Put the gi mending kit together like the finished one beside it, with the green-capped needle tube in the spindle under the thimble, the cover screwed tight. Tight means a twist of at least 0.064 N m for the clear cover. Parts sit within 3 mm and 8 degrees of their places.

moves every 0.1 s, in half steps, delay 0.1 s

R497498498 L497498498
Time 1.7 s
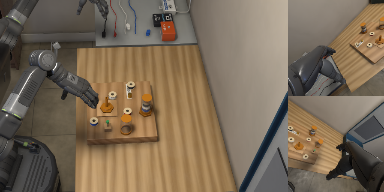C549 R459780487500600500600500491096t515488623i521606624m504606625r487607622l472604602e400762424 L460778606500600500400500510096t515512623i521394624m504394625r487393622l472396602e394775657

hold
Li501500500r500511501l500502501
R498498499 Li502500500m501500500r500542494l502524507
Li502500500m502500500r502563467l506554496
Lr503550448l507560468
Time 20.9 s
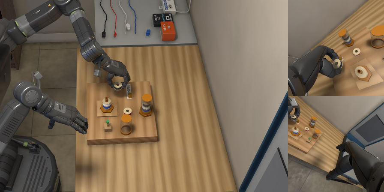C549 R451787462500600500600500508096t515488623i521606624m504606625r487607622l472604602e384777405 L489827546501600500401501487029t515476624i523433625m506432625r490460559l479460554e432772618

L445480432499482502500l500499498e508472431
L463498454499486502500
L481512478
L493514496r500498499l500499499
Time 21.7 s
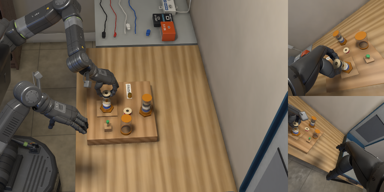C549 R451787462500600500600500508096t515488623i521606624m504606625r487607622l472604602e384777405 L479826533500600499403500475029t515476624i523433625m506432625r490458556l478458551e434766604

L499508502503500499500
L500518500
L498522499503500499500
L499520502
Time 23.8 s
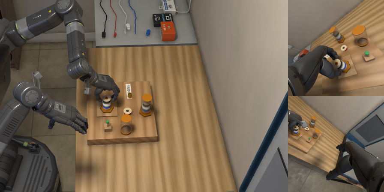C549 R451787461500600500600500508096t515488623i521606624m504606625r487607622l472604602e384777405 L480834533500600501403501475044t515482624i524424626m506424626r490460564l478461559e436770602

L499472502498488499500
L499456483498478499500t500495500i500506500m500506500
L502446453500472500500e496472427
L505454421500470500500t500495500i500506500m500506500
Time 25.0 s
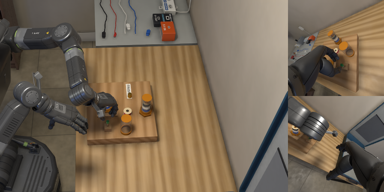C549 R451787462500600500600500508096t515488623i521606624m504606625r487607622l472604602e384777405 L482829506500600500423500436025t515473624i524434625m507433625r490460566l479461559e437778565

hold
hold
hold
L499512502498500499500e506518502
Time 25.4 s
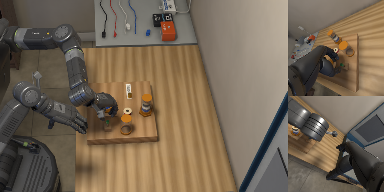C549 R451787461500600500600500508096t515488623i521606624m504606625r487607622l472604602e384777405 L482829506500600501423500436026t515473624i524433625m506433625r490460566l479461559e438778565

L499526502t500498500i500502500m500502500e511534505
L499536502i500501500m500501500
L499530502t500493499i500502500m500503499r500499498l500500499
L499520502t500496500i500503500m500504500r499500500l501500500
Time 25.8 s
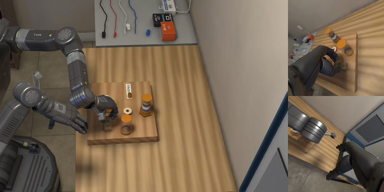C549 R451787461500600500600500508096t515488623i521606624m504606625r487607622l472604602e384777405 L482833506500600500423500436024t515472624i524434625m506434625r490460566l479461559e439783566

L498514503t500497500i500504500m500504500r500500501
L498506503t500498500i500504500m500504500l500500501
Lt500497500i500504500m500504500
Lt500497500i500504500m500504500
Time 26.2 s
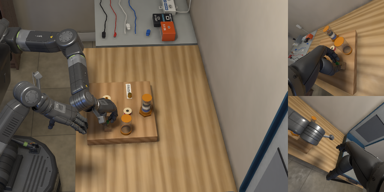C549 R451787461500600500600500508096t515488623i521606624m504606625r487607622l472604602e384777405 L482838506500600500423500436014t515467624i524438625m506438625r490460566l479461559e440785566

Lt500497500i500504500m500504500
Lt500497500i500504500m500504500
Lt500496500i500505500m500505500
Lt500501500i500505500m500499500
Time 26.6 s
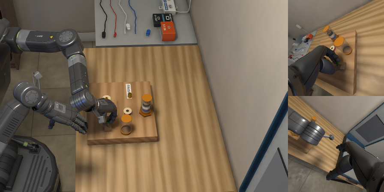C549 R451787461500600500600500508096t515488623i521606624m504606625r487607622l472604602e384777405 L482838506500600500423500436007t515465624i524443625m506443625r490460566l478461560e440785566

Lt500499500i500502500m500501500
Lt500494498i499501499m500503498r500500499l500500499
Lt501489497i499502499m500505498r500500497l501500497
L498496503500502500500
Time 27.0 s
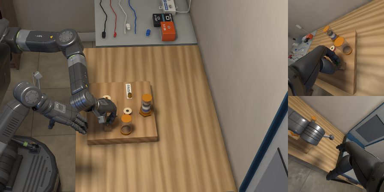C549 R451787461500600500600500508096t515488623i521606624m504606625r487607622l472604602e384777405 L482838506500600500423500436006t515465625i524445626m506443626r490460566l478461560e440785566

L498482503500506500500i499504499r500500497l501500497
L498464503500512500500i499504498r500500497
L497440512500520500500r500500497l500500498
L495424526500524500500m500505498r500500497l500500498
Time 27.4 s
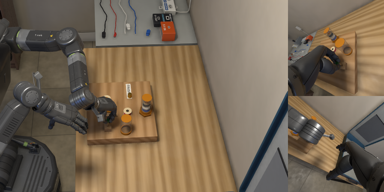C549 R451787461500600500600500508096t515488623i521606624m504606625r487607622l472604602e384777405 L482835506500600500420500440004t516463624i524445626m506444625r490460562l479461556e440783567

L494420549497524501500r500500497l500499498
Re500500500 L491428571499526502500l500499498e496458589
L490440587500526500500m499505498r499499498l500499498
L489450589500526500500t500491497l500499498
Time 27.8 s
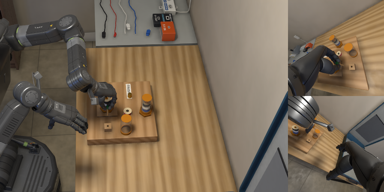C549 R451787461500600500600500508096t515488623i521606624m504606625r487607622l472604602e384777405 L481820514500600499411500455004t516463624i524445625m507444625r491460559l479460553e439775581

L489470582500524500500t500490497i499504499m499506498r500499498
L490488568500524500500r500499499l500499499
L493508543502518501500i499505498m500506497
L497518519r500498499
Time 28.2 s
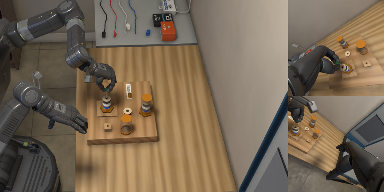C549 R451787462500600500600500508096t515488623i521606624m504606625r487607622l472604602e384777405 L480813531500600499404500471004t515463624i524445625m506444626r490459557l478459551e437773601

L498514506t501489496
L498504503500500500500
hold
hold
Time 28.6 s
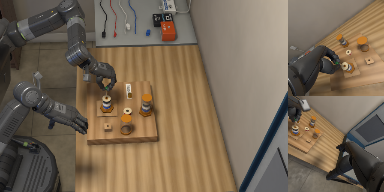C549 R451787461500600500600500508096t515488623i521606624m504606625r487607622l472604602e384777405 L479816533500600500403500475004t515463624i524445625m506444625r490457556l478458551e437775605

L499498502
L500504500
L498508499
L497510501503500499500e499498497
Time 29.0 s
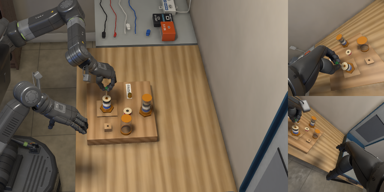C549 R451787461500600500600500508096t515488623i521606624m504606625r487607622l472604602e384777405 L479817533500600500403500475004t516463624i524445625m506444625r490457556l478458551e438775604

L499510502
L499510502
L499508502
L496508502
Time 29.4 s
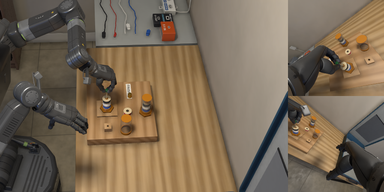C549 R451787461500600500600500508096t515488623i521606624m504606625r487607622l472604602e384777405 L479819533500600501403500475004t516463624i524445625m506444625r490457556l478458551e438775604

hold
L498502503
hold
hold
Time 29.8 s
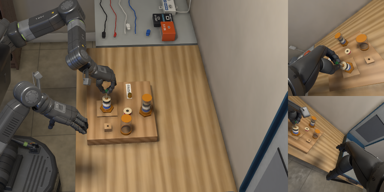C549 R451787461500600500600500508096t515488623i521606624m504606625r487607622l472604602e384777405 L479820533500600501403500475004t516463624i524445625m506444625r490457556l478458551e438776604

L497514501
L497530501501502498500
L499542502
L499538502t500492498i499503499m500505498
